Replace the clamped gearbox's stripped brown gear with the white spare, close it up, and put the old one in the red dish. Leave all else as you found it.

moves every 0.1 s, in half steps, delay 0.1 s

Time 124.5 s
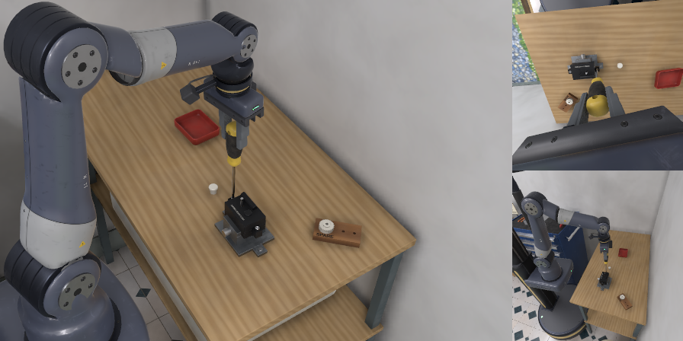C545 R501695463503600504416500554031e447605403

R500506500501382499500
R500506500500382500500
R500506500501382501500
R499506499503380500500
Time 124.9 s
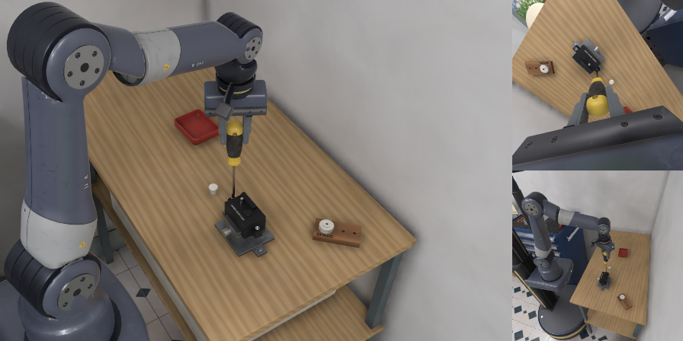C545 R501695463500600504402500481031e447606403

R499506499503382500500
R500506500503380500500
R501506499501382501500
R500504500503382500500
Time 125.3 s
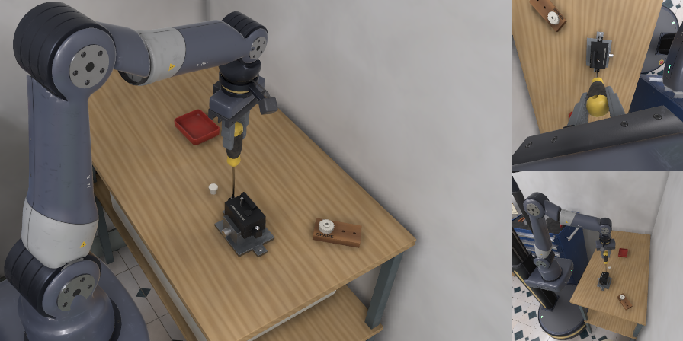C545 R501695463496600502451500413031e449606404

R499504499503390500500
R500504500501430499500
R500504500500472500500
hold
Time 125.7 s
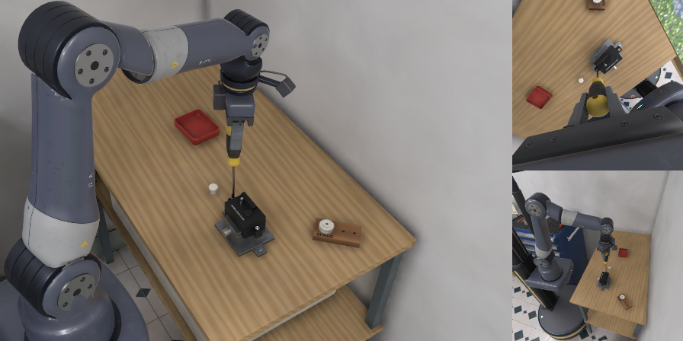C545 R501695463495600500512500401031e450607406

hold
R500492497
R500478497501502499500
R501470499500520500500
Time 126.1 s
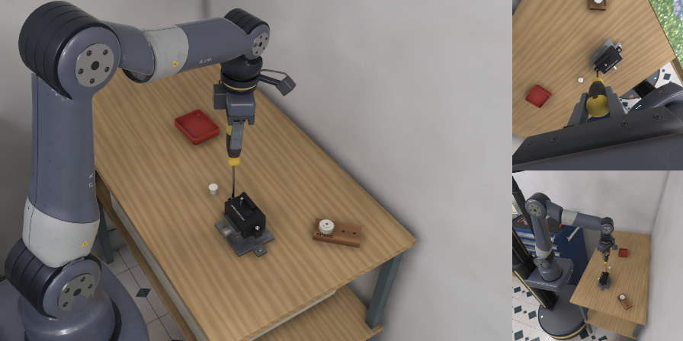C545 R501694463495600500512500401031e450607406

R501472499497544500500
R504476498496564499500
R506478497496574499500
R507482493496578499500
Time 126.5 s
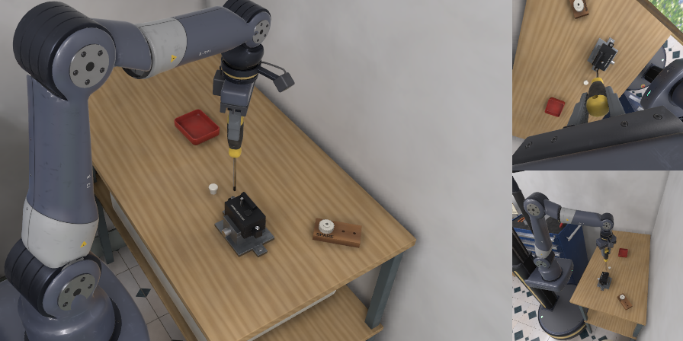C545 R501688463496600499476498403031e449606404

R510484492496578499500
R511486491496580499500
R509490490496580499500
R509492490497578497500
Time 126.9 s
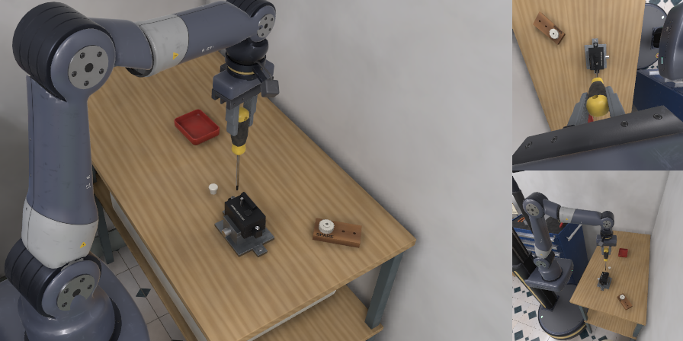C545 R504685462496600499426496433031e449606404

R512492489497578497500
R514492488497580497500
R512492487496580499500
R512494487496578499500
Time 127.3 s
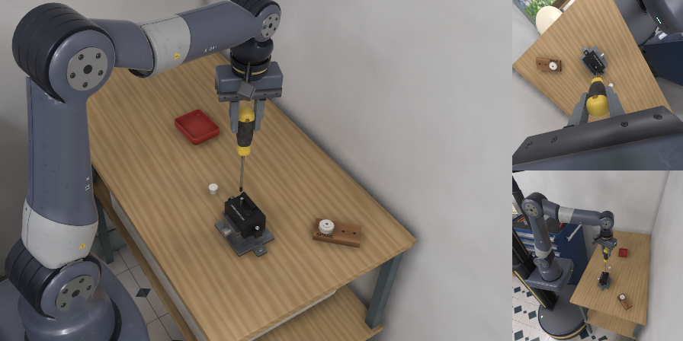C545 R506684460497600499401497487031e449606403

R512496487497578497500
R512496484497580497500
R510496482497578497500
R510498482497578497500
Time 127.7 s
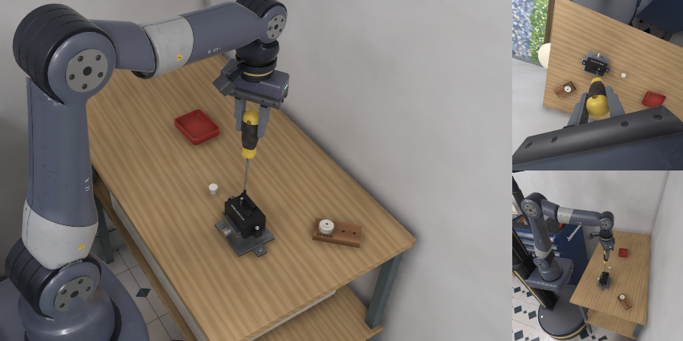C545 R509683457498600498410499544031e449606402

R510498482497580497500
R510498482497578497500
R510500482497578497500
R508500483497578497500
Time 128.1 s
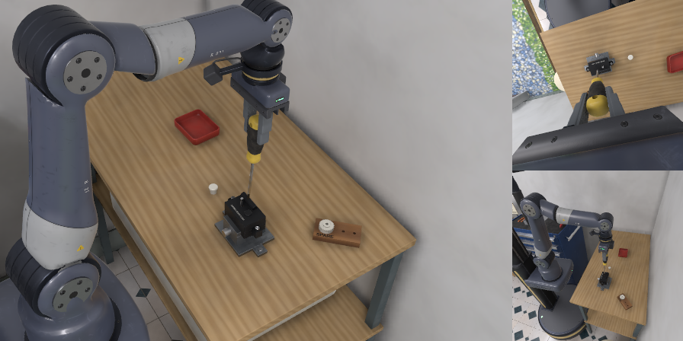C545 R511683453499600497450502587031e449606401

R506500481498580496500
R506502481498580496500
R506504481498580496500
R506506481498578496500
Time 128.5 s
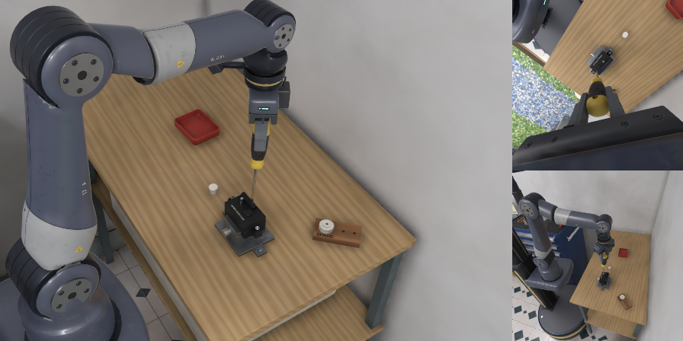C545 R513684449500600496514504599031e449605400

R505506483498580496500
R503506484500580497500
R503508484500580497500
R502512486498578496500
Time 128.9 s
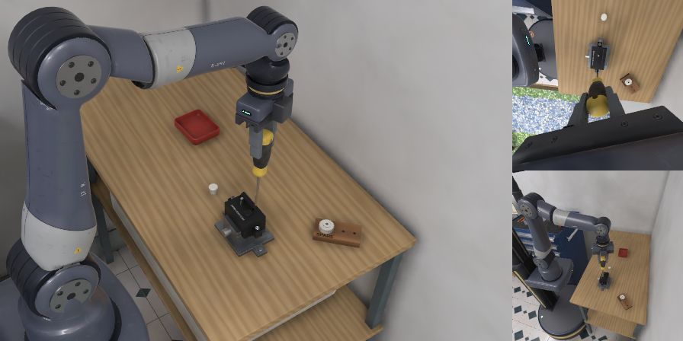C545 R513685446500600496562503578031e448605399

R501514487498578496500
R498518490498568496500
R498520493500556497500
R500522497500534497500
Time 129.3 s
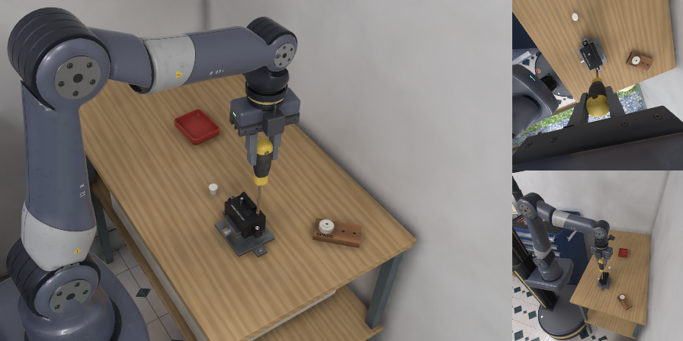C545 R513689444500600495594501535031e448605398

R500520497500514500500
R499512499
hold
R499500499500500500500
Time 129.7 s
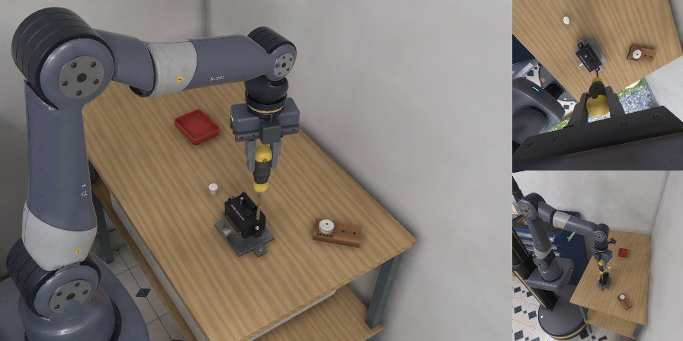C545 R513692444500600495597501525031e449605399

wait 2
R500504497
R501508496
R501512496
R500512497
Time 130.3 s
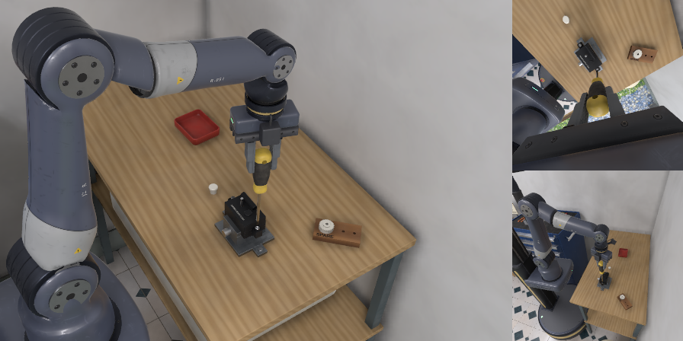C545 R513694443500600495597501525031e449605399

R499512499
R499510499
hold
hold
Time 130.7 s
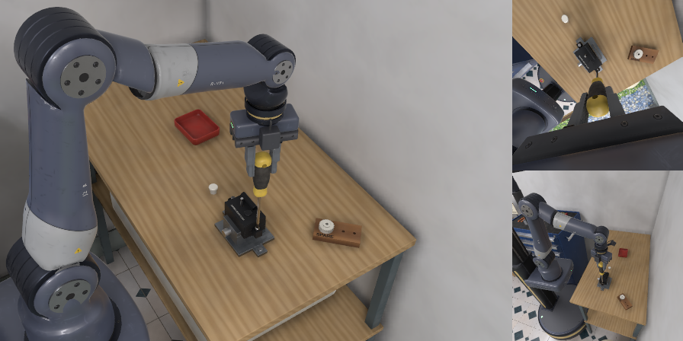C545 R513695443501600496597501525031e450605400

R500508500500452500500
R500508500500404500500
R499508499500386500500
R500506497500382500500
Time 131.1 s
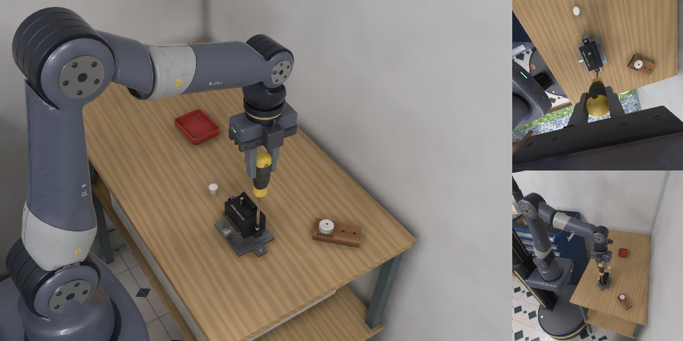C545 R513696443503600496577501564031e449605399

R500506497500382500500
R501506499500380500500
R501506499500382500500
R499506499500382500500
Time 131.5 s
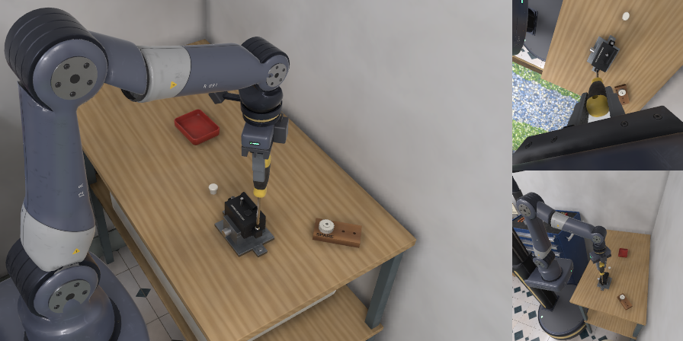C545 R513696443505600500499501600031e448605398

R499506499501382499500
R499506499500382500500
R501504499500384500500
R501504499500382500500
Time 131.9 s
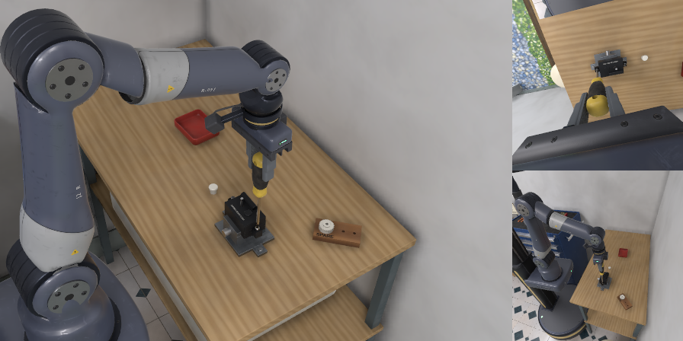C545 R513696443504600503431501572031e447605397

R499504499500382500500
R499504499501380499500
R499504499501382499500
R501504499500382500500
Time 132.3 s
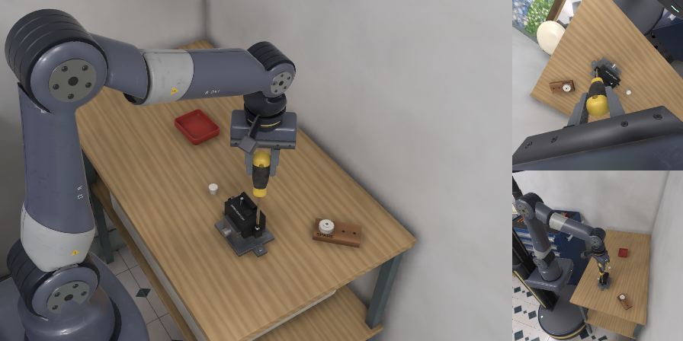C545 R513696443500600505402501482031e448605397

R501504499500382500500
R500504497501380499500
R499504499501382499500
R500504500500390500500
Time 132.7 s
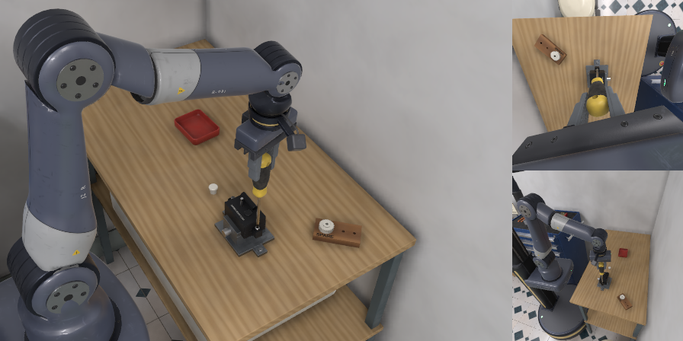C545 R513696443496600504441501419031e450605398

R500504500500430500500
hold
hold
hold
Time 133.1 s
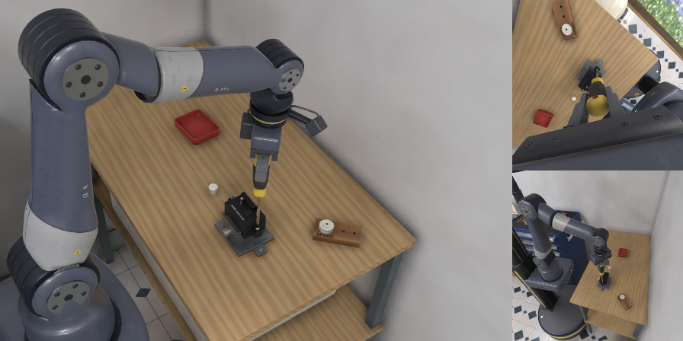C545 R513696443495600501489501401031e451606399

R499496499
R500490497500506500500
R499488499500548500500
R500494500500592500500
R500498500499610501500
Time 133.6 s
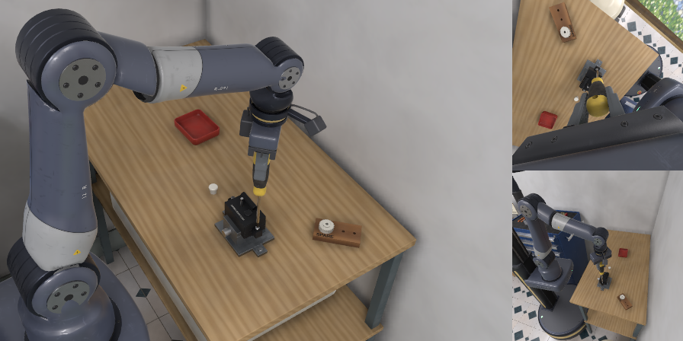C545 R513694443496600502465501406031e450605398

R501498499499614501500
R501498499500616500500
R499500499500616500500
R499500499499616501500
